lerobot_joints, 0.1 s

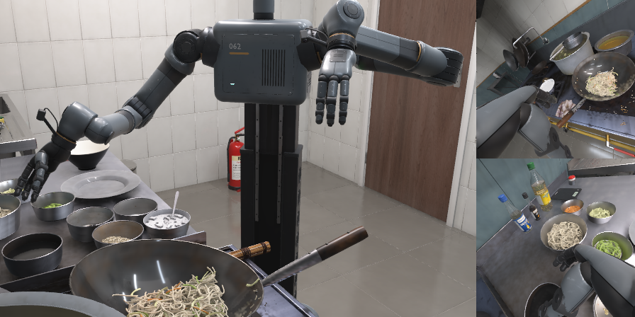R joints 0 42 -4 105 9 -81 151, 561 -499 175, 77 3 -64, -36 -81 -47, 75, tips 17 1 124, 28 92 125, 6 92 125, -17 92 121. L joints 23 80 -7 142 65 -88 59, 480 237 398, 0 0 -100, -100 0 0, 96, tips 17 13 122, 29 -106 123, 6 -107 125, -18 -107 121. Torso joints 791. Camera 1516 314 636, -91 -25 -32, -26 97 -1
{"right_j1.pos": -0.2, "right_j2.pos": 41.8, "right_j3.pos": -3.8, "right_j4.pos": 104.9, "right_j5.pos": 9.2, "right_j6.pos": -80.6, "right_j7.pos": 151.3, "right_grip.pos": 78, "right_thumb_x.pos": 16.8, "right_thumb_y.pos": 0.9, "right_thumb_z.pos": 123.6, "right_index_x.pos": 27.7, "right_index_y.pos": 91.9, "right_index_z.pos": 125.0, "right_middle_x.pos": 5.6, "right_middle_y.pos": 92.4, "right_middle_z.pos": 124.9, "right_ring_x.pos": -16.6, "right_ring_y.pos": 92.2, "right_ring_z.pos": 121.3, "left_j1.pos": 23.3, "left_j2.pos": 79.5, "left_j3.pos": -6.7, "left_j4.pos": 142.5, "left_j5.pos": 65.0, "left_j6.pos": -87.8, "left_j7.pos": 59.0, "left_grip.pos": 100, "left_thumb_x.pos": 16.9, "left_thumb_y.pos": 12.6, "left_thumb_z.pos": 122.0, "left_index_x.pos": 29.1, "left_index_y.pos": -106.0, "left_index_z.pos": 123.5, "left_middle_x.pos": 5.6, "left_middle_y.pos": -106.9, "left_middle_z.pos": 124.6, "left_ring_x.pos": -18.0, "left_ring_y.pos": -107.0, "left_ring_z.pos": 121.0, "t1.pos": 791.3}

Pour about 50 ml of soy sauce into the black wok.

{"done": true}
